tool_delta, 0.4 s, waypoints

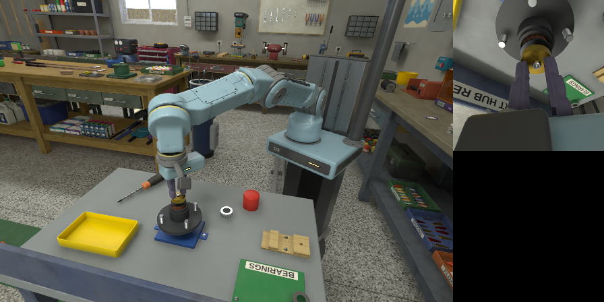R -116 366 476, -1 100 0, 78 1 62, 17. Camera 505, 1 46 89, 100 -3 0

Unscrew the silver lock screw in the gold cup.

R506504500500500596500
